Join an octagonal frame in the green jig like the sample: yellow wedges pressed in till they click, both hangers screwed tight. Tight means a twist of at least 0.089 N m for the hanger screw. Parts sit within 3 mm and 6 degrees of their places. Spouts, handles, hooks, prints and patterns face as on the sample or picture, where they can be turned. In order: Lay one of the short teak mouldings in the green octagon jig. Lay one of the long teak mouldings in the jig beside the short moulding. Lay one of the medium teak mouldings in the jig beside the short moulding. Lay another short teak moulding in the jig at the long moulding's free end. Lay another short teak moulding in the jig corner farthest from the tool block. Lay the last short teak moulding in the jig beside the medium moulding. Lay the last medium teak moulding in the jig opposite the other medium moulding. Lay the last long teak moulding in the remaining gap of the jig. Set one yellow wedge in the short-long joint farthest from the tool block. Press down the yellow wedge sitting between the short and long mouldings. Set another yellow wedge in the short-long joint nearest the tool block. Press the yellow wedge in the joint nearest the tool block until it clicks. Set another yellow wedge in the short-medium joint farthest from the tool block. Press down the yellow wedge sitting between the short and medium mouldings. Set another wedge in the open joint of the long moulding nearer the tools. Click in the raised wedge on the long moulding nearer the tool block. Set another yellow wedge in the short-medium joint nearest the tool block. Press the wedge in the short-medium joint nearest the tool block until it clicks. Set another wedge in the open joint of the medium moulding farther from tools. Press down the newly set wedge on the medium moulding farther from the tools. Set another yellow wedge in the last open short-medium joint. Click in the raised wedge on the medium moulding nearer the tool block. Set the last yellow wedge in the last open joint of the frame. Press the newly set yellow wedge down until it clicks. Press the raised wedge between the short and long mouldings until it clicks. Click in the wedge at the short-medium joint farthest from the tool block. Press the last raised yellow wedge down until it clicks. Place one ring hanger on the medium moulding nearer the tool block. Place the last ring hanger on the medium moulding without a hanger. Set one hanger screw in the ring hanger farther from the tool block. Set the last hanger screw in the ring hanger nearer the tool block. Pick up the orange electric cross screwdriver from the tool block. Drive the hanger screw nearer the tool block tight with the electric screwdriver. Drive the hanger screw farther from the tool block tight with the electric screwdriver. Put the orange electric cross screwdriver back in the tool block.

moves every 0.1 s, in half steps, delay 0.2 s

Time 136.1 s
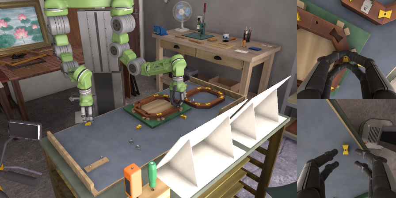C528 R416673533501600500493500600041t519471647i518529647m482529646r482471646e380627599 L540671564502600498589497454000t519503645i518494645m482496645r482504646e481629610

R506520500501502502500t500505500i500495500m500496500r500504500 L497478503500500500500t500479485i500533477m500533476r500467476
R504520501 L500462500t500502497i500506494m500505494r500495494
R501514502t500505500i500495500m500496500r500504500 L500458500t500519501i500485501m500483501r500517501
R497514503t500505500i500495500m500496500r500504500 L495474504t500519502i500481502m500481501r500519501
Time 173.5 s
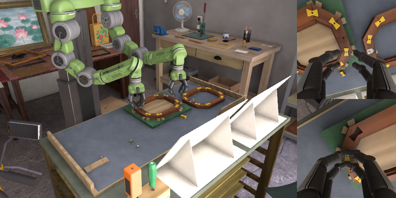C528 R481671561502600500596499529000t519496645i518505645m482505645r482496645e409632578 L541660580500600500595500530031t519524646i518477647m482476647r482524647e485616629

R498436471498506499500t500480502i500519501m500519501r500480501 L510496437486470487500
R493450452498508501500i500519502 L515494417481460482500
R494468431500510500500 L518498400474452480500
R495484406500514500500r500494501 L522512399472450483500
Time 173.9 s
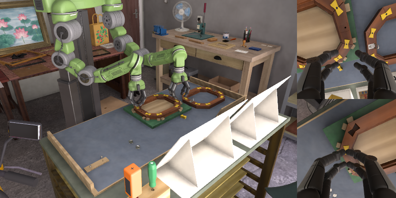C528 R481664558501600500596499527006t519487645i518509644m482510644r482490645e410627578 L544661571506600495590497543041t519529646i518472647m482472647r482528647e485617626

R498494388500516500500e520456461 L522528407473456487500e499498480
R500500380501518502500 L518544429478468489500e498500478
R498500380500518500500 L511548451483478492500e496502485
R497498385498518501500 L504540476490488494500e496502493
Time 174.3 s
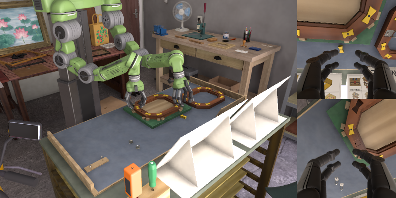C528 R480660540501600500598499519031t519476647i518523646m482523646r482476647e413621572 L548663551521596483571497570041t519529646i518472647m482471647r482529647e484616618

R496496393498516501500 L500526494495494497500
R496496410498514501500 L497514503
R497498428498510499500 L497506505
R500498454498508499500
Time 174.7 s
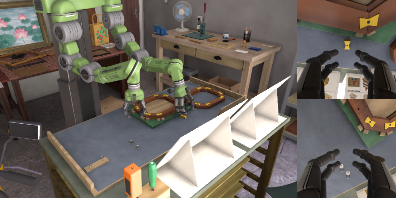C528 R480660516500600501600500506032t519476647i518523646m482524646r482476647e420617560 L550671544526594479563500578041t519529646i518472647m482471647r482529647e483616616

R499498473
R499502490498502501500
R498506499
R499504504
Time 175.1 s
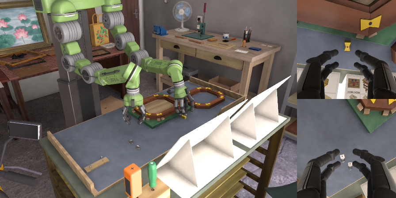C528 R480660504500600500600500500032t519476647i518523646m482524646r482476647e423615554 L550672544526594479563500578041t519529646i518472647m482471647r482529647e483616617

hold
hold
hold
hold
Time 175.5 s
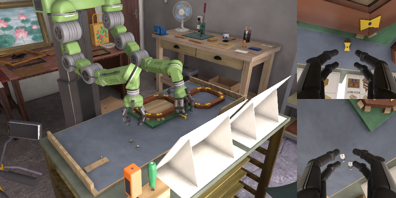C528 R480661504500600500600500500032t519476647i518523646m482524646r482476647e423616554 L550672544526594479563500578041t519529646i518472647m482471647r482529647e483616617

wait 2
L499508504t500496500i500505500m500505500r500495500
L502518506498500499500
L502520506t500496500i500505500m500505500r500495500
L502514506t500496500i500505500m500505500r500495500
L499514504t500496500i500505500m500505500r500495500
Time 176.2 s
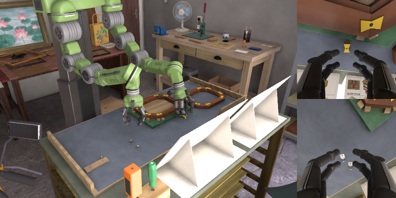C528 R480661504500600500600500500032t519476647i518523646m482524646r482476647e423616554 L550675544526594478563500578034t519525646i518475647m482475647r482525647e483617617

L497516505t500496500i500505500m500505500r500495500
L497510503t500496500i500505500m500505500r500495500
L499502502t500496500i500505500m500505500r500495500
Lt500496500i500505500m500505500r500495500
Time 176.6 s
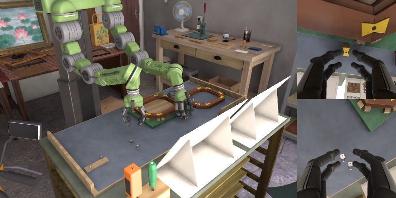C528 R480661504500600500600500500032t519476647i518523646m482524646r482476647e423616554 L550678545527594478563500578024t519521646i518481647m482480647r482520647e483618617

Lt500496500i500505500m500505500r500495500
Lt500496500i500505500m500505500r500495500
Lt500496500i500505500m500505500r500495500
Lt500496500
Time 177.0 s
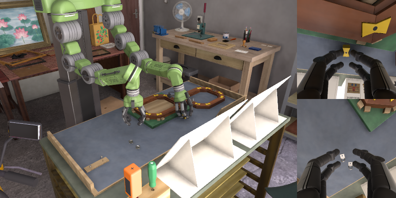C528 R480661504500600500600500500032t519476647i518523646m482524646r482476647e423616554 L550678544527594478563500578014t519516646i518486647m482486647r482514647e483618617

Lt500496501
Lt500495498i500509496m500508496r500492496
Lt500485493i500525487m500523488r500477488
L499498502t500480488i500532480m500529482r500471482
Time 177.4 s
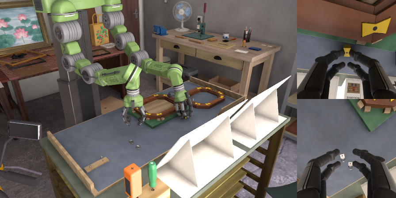C528 R480661504500600500600500500032t519476647i518523646m482524646r482476647e423616554 L550678544527594478563500578008t519513647i518488647m482490647r482510647e483618617

L499488502t500482490i500527484m500523487r500477487
L497472503t500482491i500527486
R499498502 L488448508502506499500t500481491i500528485m500523487r500477487
L475430513504514501500t500480490i500530483m500526485r500474485
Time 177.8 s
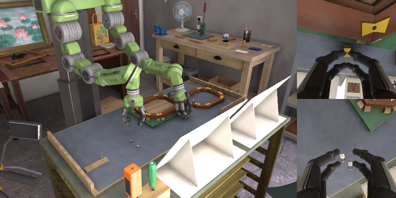C528 R480661504500600500600500500032t519476647i518523646m482524646r482476647e423616554 L550677544527594478563500578004t519511646i518491646m482495644r482505644e483618617

L454428523505524503500
L434438531505536503500
L411462539507550504500t499481490i500528484m500524486r500476486
L396480545507560504500t499482491i500527485m500523487r500477487
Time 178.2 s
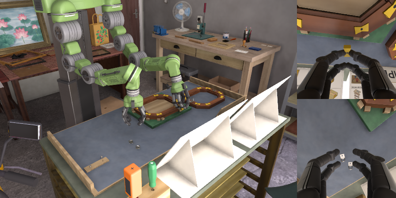C528 R480661504500600500600500500032t519476647i518523646m482524646r482476647e423616554 L544664547523595477572499569004t519512646i518491646m482495644r482505644e481619619

L387494550508564506500i500526486m500522488r500478488
L383498551505568505500
L381500551504570505500t500483492i500525487m500521488r500479488
L380502554499570504500r500480488
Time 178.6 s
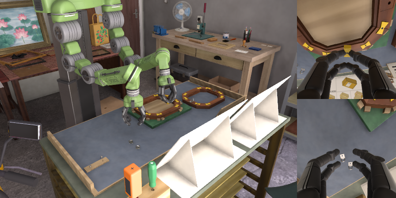C528 R480661504500600500600500500032t519476647i518523646m482524646r482476647e423616553 L523660556511596474594499535004t518512646i518491646m482495645r482505645e472628628

L381502551497568505500i500524488m500520489r500480489
L385502550495566504500t500484492
L398500545494558502500
L413502538494550502500t500485493i500523488m500519490r500481490
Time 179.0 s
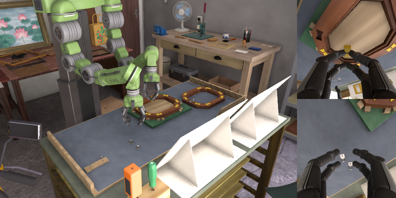C528 R480661504500600500600500500032t519476647i518523646m482524646r482476647e423616553 L499661566496596471599500488004t518512646i518491646m482495645r482505645e461635639

L435508528495538504500
L454514521497526503500
L474520511499514502500r500482490
L489520505
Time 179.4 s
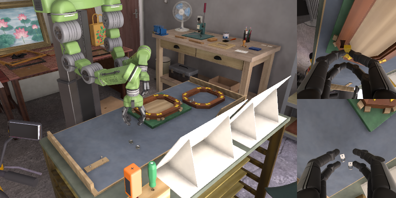C528 R480661504500600500600500500032t519476647i518523646m482524646r482476647e423616553 L482662573486594469591500458005t518512646i518491646m482495645r482505645e453637648

Li499522489m500518490
hold
L499500502
hold
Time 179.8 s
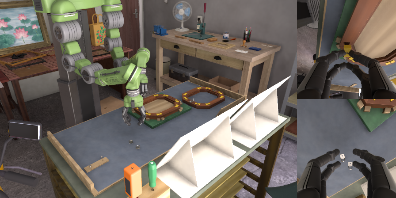C528 R480661504500600500600500500032t519476647i518523646m482524646r482476647e423616553 L480665574484594470589500454005t518512646i518491646m482495645r482505645e451639651

hold
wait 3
Lt501485493i499522489
Li499522489
Li499522489
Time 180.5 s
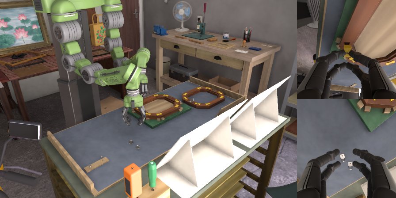C528 R480661504500600500600500500032t519476647i518523646m482524646r482476647e423616553 L480665574484594470589500454005t518512646i518491646m482495645r482505645e451639651

Li499522489
Li499522489
Li499522489
Li499522489
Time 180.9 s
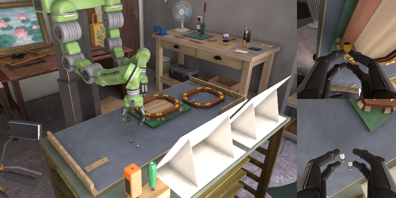C528 R480661504500600500600500500032t519476647i518523646m482524646r482476647e423616553 L480665574484594470589500454005t519512646i518491646m482495645r482505645e451639651

Li499522489
Li499522489
Li499522489
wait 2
L499508502499502498500
L496518501499504498500
L496516501500504500500
L496506501498504501500
L497502503
L497504503
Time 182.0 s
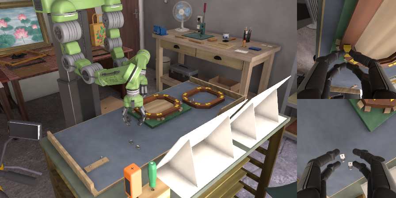C528 R480661504500600500600500500032t519476647i518523646m482524646r482476647e423616553 L480667574484594470588500452005t519512646i518491646m482495645r482505645e451640651

L499506502
L501506502
L501504502
L499504502
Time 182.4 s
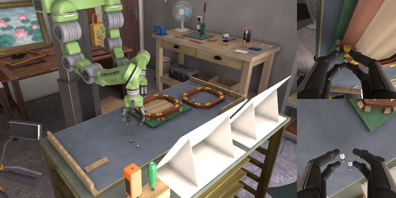C528 R480661504500600500600500500032t519476647i518523646m482524646r482476647e423616553 L479668574484594470587499451005t519512646i518491646m482495645r482505645e451640652

hold
L499502502
hold
hold
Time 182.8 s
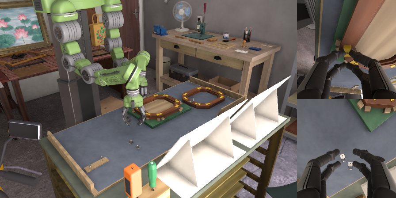C528 R480661504500600500600500500032t519476647i518523646m482524646r482476647e423616553 L479669573484594470587499451005t519512646i518491646m482495645r482505645e450641652

L499502502t500492497i500511495m500509496r500491496
Lt500501500i500501500m500501500r500499500
Li500499500m500499500r500501500
L499502504t500501500i500498500m500499500r500501500
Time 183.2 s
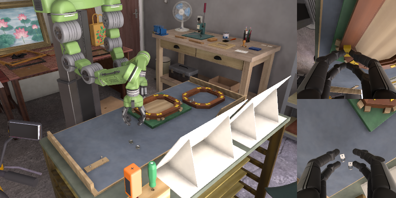C528 R480661504500600500600500500032t519476647i518523646m482524646r482476647e423616553 L479669573484594470587499451005t519512646i518491646m482495645r482505645e450641652

Lt500501499i500497500m500498499r500502499
Lt500502499i500496500m500498499r500502499
L499494502t500503500i500495501m500497500r500503500
L499488502t500502500i500495501
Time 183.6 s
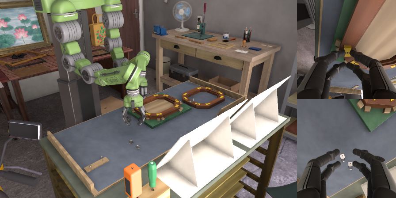C528 R480661504500600500600500500032t519476647i518523646m482524646r482476647e423616553 L480669574484594470587499451009t519515646i518490646m482492645r482507645e450641652

L500488500500500500500t500500501i500495501m500496501r500504501
Lt500499500m500495501r500505501
Lm500495501r500505501
L499498502m500496501r500504501
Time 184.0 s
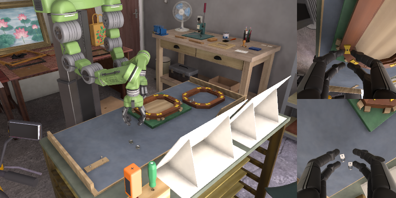C528 R480661504500600500600500500032t519476647i518523646m482524646r482476647e423616553 L480668574484594470587500451016t519517646i518485647m482490645r482510645e451640651

L499498502502500499500t499498501i500503500m500501501r500499501
L501500504509500495500t499496501i500506500m500504501r500496501
L502502508518500491500
L505504509529500484500t500494500i500506500m500506500r500494500
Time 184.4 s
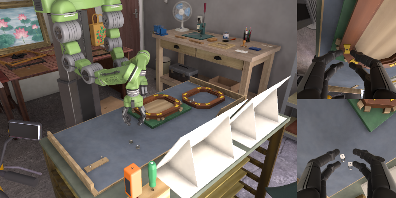C528 R480661504500600500600500500032t519476647i518523646m482524646r482476647e423616553 L480668574484594470587500451016t519516646i518483647m482485646r482515646e451640651

L505502511536500480500t500494500i500506500m500506500r500494500
L505500509534500480500t500494500i500506500m500506500r500494500
L505502509525500487500t500496499i500504499m500503499r500497499
L502504506514500492500t500490495i500514493m500515493r500485493
